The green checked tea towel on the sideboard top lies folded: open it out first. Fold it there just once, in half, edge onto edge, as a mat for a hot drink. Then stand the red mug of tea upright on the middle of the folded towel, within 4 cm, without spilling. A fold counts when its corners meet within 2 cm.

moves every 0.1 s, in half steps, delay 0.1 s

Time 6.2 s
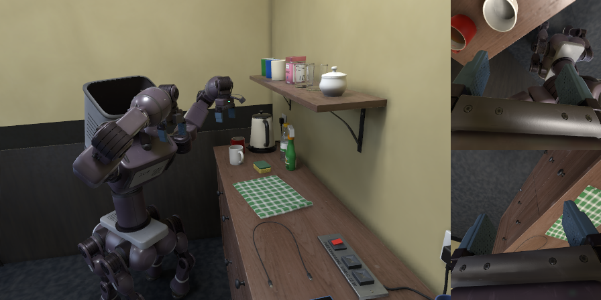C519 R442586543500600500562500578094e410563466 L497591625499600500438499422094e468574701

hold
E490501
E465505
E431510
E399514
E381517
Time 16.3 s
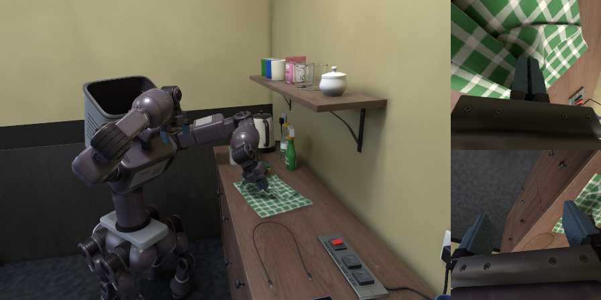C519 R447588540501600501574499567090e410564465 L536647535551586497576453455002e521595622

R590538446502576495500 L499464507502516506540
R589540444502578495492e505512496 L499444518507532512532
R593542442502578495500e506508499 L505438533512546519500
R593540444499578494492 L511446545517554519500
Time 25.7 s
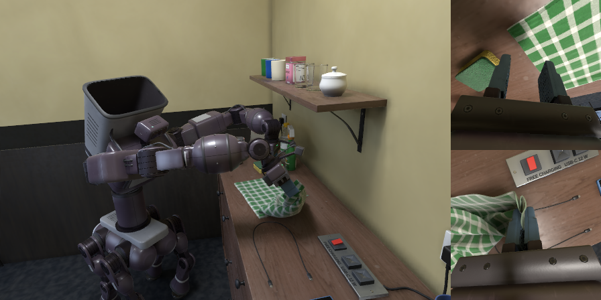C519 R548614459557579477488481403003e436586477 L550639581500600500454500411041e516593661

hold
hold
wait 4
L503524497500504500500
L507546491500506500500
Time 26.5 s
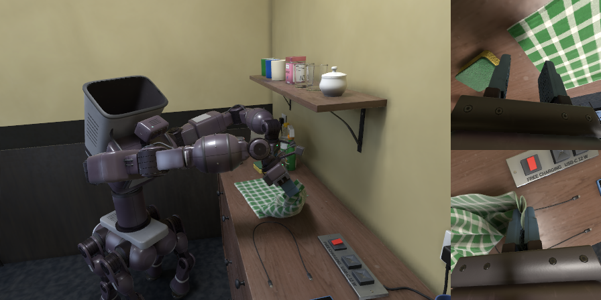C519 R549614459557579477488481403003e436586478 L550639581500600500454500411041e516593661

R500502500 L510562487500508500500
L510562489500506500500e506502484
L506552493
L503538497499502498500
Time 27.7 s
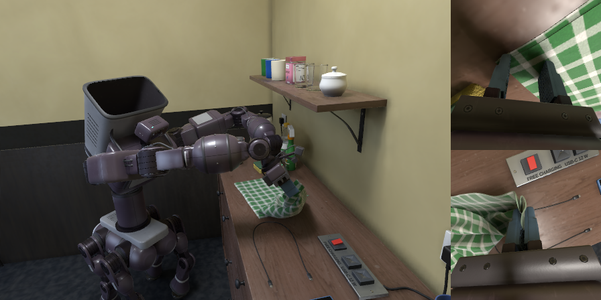C519 R548614459557579477488481403003e436587477 L552657579501600500449500414041e517595657

L500506500500500500500
hold
hold
L500506500500500500497
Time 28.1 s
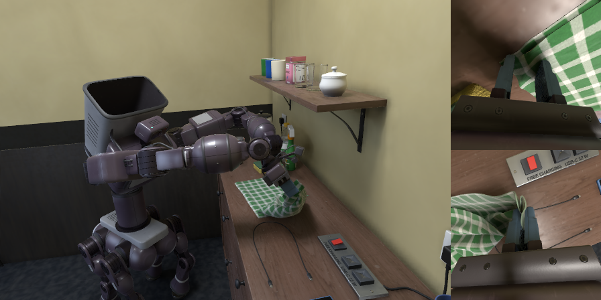C519 R548614459557579477488481403003e436587477 L552657579500600500449500414031e517595657

L500506500500500500490
L500506500500500500490
L500504500500500500490
L500506500500500500490
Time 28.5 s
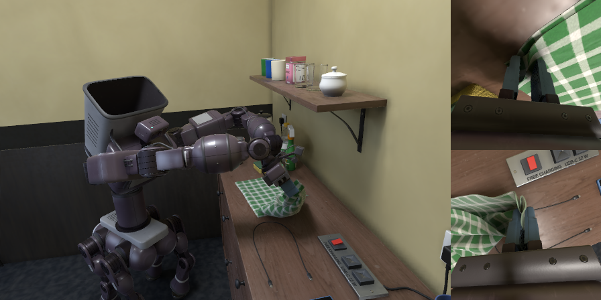C519 R548614459557579477488481403003e436587477 L552657579501600500449500414019e517595657

L500506500500500500494
L501506502501500502495
L501504502
hold
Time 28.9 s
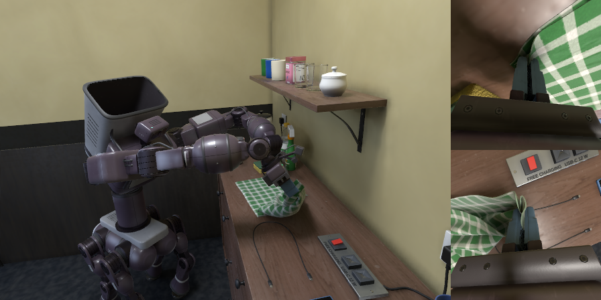C519 R548614459557579477488481403003e436587477 L552657579500600500449500414002e517595657

hold
hold
L494474492
L487442480499500498500
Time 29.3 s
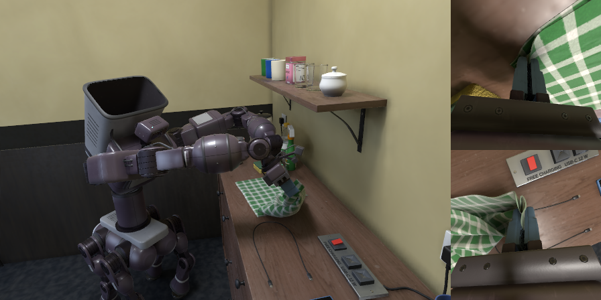C519 R548614459557579477488481403003e436587477 L552657579500600500449500414002e518595657

L475422457495500498500
L463426440490500498500
L455450421483500496500e506494469
L451478408478500494500
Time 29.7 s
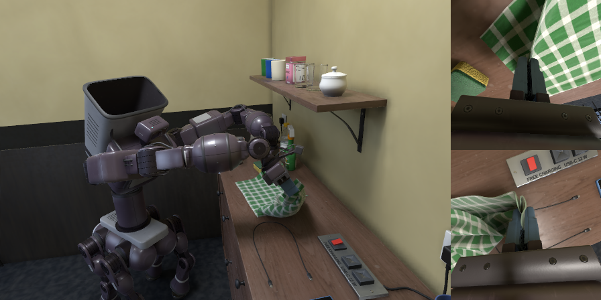C519 R548613459557579477488480403003e436586477 L546642569502600495449497414002e517591654

L448510405472500497500
L449530407471500498500
L459544426474500500500
L470546446478502501500
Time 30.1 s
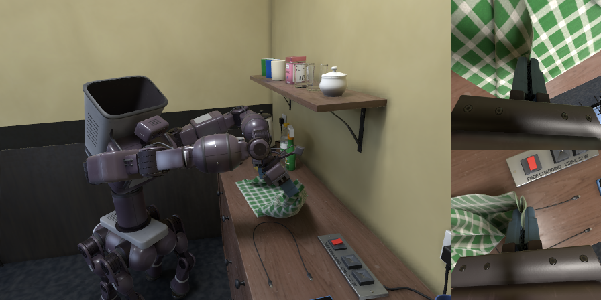C519 R548614459557579477488481403003e436586478 L537643552504598479449484415002e519592647

L484530472486502502500
L493512490494500501500
hold
hold
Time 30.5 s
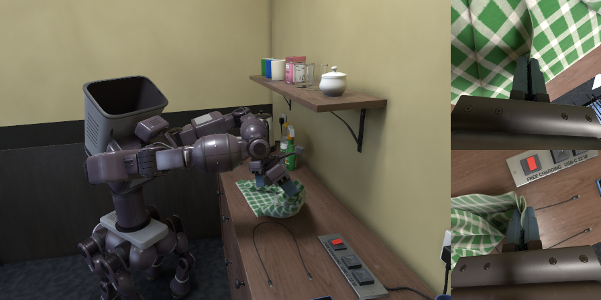C519 R548613459557579477487480403003e436586478 L533650545504595469449475418002e520593644

hold
hold
hold
L501500502
L503502501
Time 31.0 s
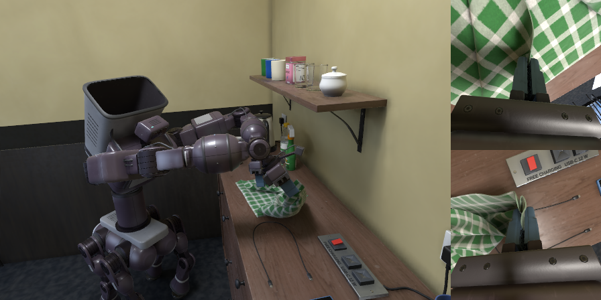C519 R548614459557579477488480403003e436586478 L533650545504595469449475418002e520593644

hold
hold
hold
L500498500500500500538e501506502
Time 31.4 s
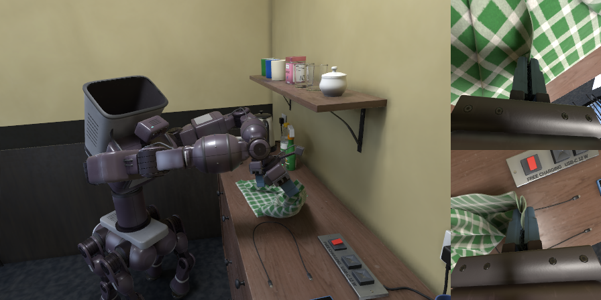C519 R549614459557579477488481403003e436586478 L533650545504595469449475418002e520593644

L500494500
L500494500
L499490503502498499500
L506472515508488499500
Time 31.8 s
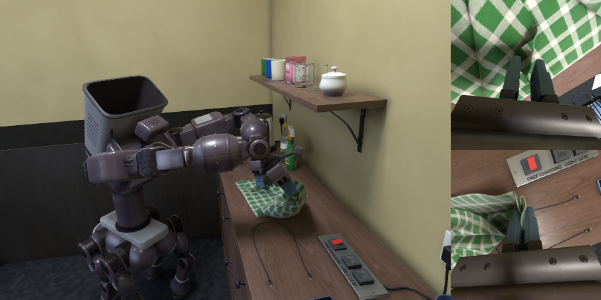C519 R548614459557579477488481403003e436586478 L533649545504595469449476418025e520594644

L513450529517476499500
L523442547521462498500
L528452560523454497500
L536476572520448496500e493494529
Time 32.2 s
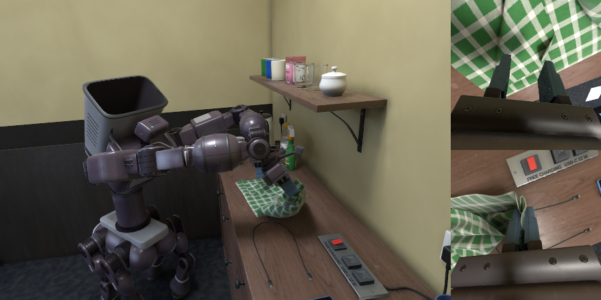C519 R548614459557579477488480403003e436586478 L536639552510598482466486407040e519590645

L540496576515446494500
L541512580510446493500
L541512578508448494500
L532514569508456494500
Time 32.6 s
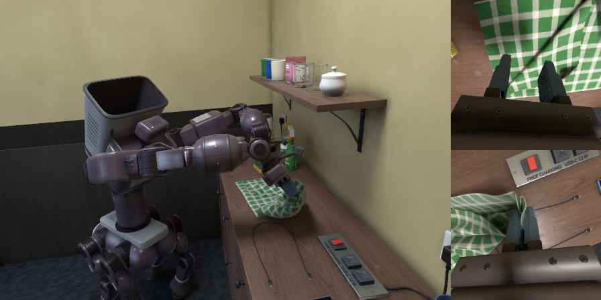C519 R549614459557579477488480403003e436587478 L544639568518598497503496400040e517589653

L526512554507466495500
L515506530506480498500
L507500510502492499500
L500500500
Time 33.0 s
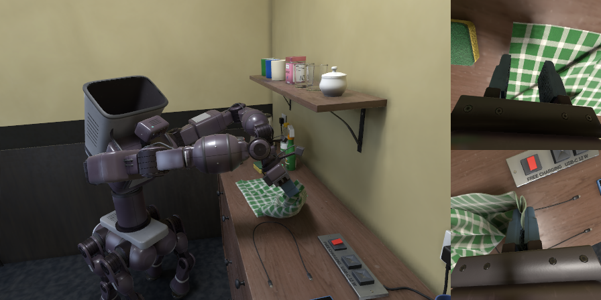C519 R549614459557579477488480403003e436587478 L549640577520598505523500403040e516590658

hold
hold
hold
L499498498
L498498496
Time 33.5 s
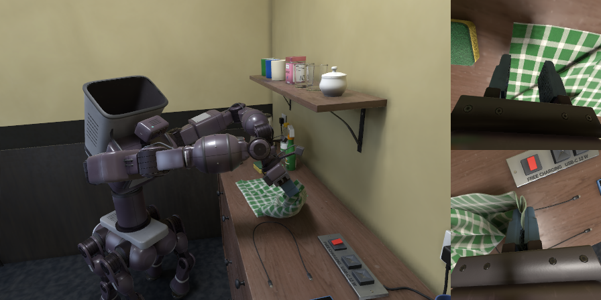C519 R549614459557579477488481403003e436586478 L549641577520598505523500403040e516590658

hold
hold
hold
hold
L514518503
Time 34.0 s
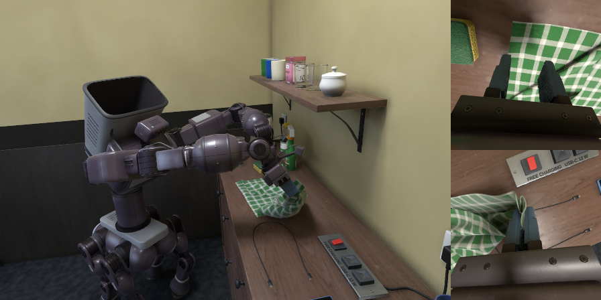C519 R549614459557579477488481403003e436586478 L549640577520598505523500403040e516590658

L529538502
L538554501
L535554500e508516488
L522548501e507516491
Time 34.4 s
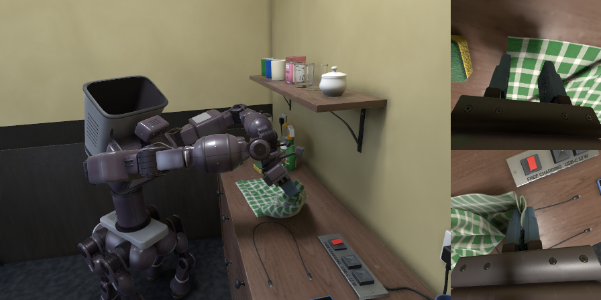C519 R549614459557579477488481403003e436587478 L554648577520598505523500403040e517591656

L510538502e505514496
L503532501
L500530500
L500520500
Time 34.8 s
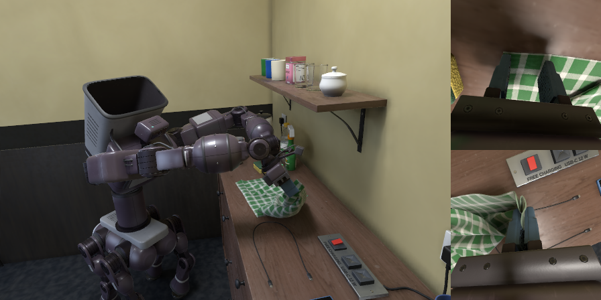C519 R548614459557579477488481403003e436586478 L556656578520598505523500403040e518594655

L500512500500500500497
L500512500500500500490
L500512500500500500497
L500510500500500500490
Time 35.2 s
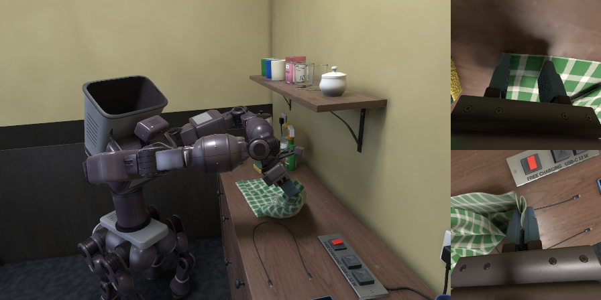C519 R548614459557579477488481403003e436587478 L556656577520598505523500403040e518594654

L502510499500500500506
hold
hold
hold
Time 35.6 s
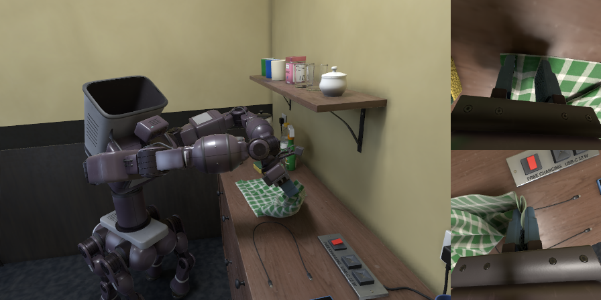C519 R548614459557579477488481403003e436587478 L556656577520598505523500403031e518594654

hold
hold
hold
L501510502499500498490
L501508502499500498490
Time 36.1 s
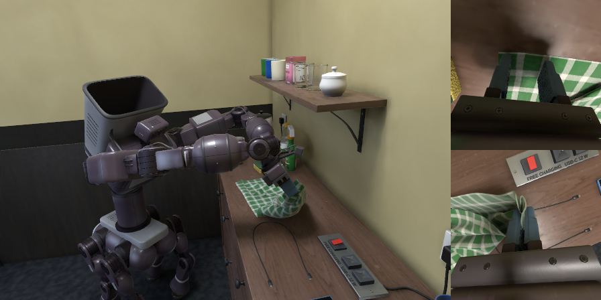C519 R548614459557579477488481403003e436587478 L556656577520598505523500403040e518594654

L501506502500500500490
L500506500500500500490
L502508499500500500490
L502508499499500498490
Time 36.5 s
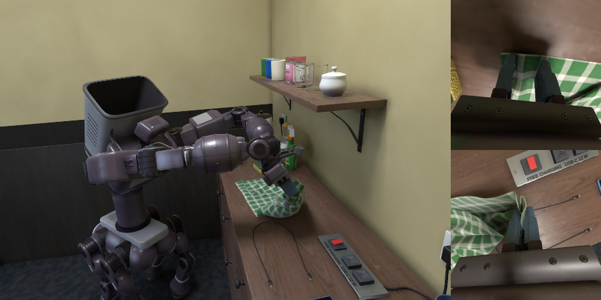C519 R548614459557579477488481403003e436587478 L556656577520598505523500403025e518594654

L500506500499500498490
L500506500500500500490
L502506499500500500490
hold
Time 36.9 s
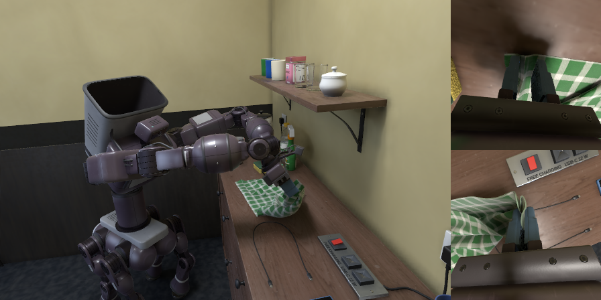C519 R548614459557579477488481403003e436587478 L556656577520598505523500403020e518594655

hold
L500506500500500500495
L500506500500500500495
hold
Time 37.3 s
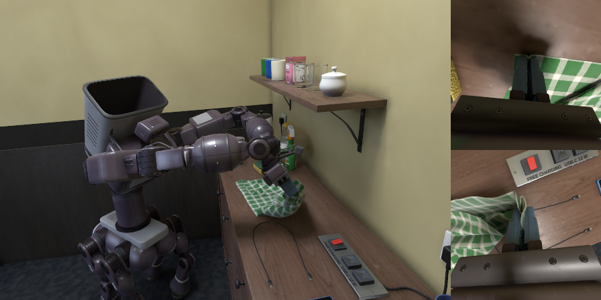C519 R548614459557579477488480403003e436586478 L556656577520598505523500403003e518594654

hold
R502492488 L492474497494504496500
R500480476497498497500 L483440492488508492500
R496468467496498495500 L476404489484510487500
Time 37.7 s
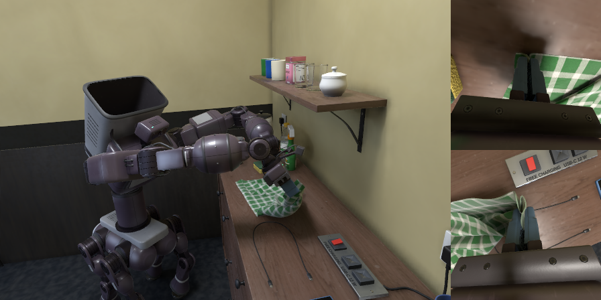C519 R549613458557579477488480403003e437587478 L555653577522598502521497402003e518593655

R492462462495498493500 L470392487481512486500
R496468460496500495500 L470390487481514486500
R500470459494500496500 L471392489482514488500
R496466460493498494500 L468390486481514486500
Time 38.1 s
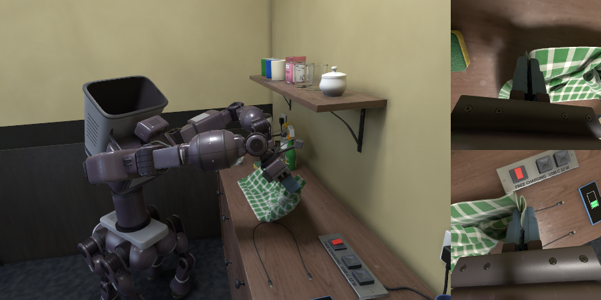C519 R548606450560576475488478403003e436585477 L550632574531594487512483402003e514589663

R490458461493498494500 L463390485480512485500
R483452461493500494500 L456392484481512482500
R482450464493500494500 L452398486481512482500e494492511
R475444467493500494500 L444400483480510480500e494494507
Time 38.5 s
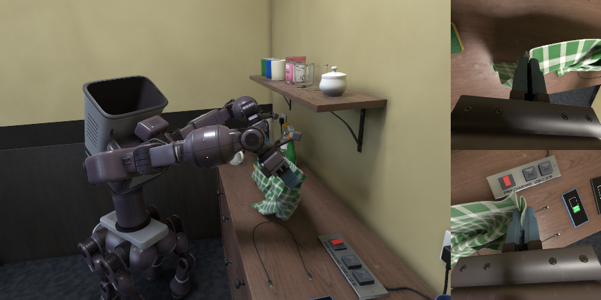C519 R545597443564572472487474404003e435583477 L542609571539587471500469405003e511586668

R467440469493498494500 L438404483480510480500e494490502
R463436470492498497500 L434404483482508478500e496486500
R460434474492500497500 L432408484481508476500
R459432476494500496500 L431410482482508478500
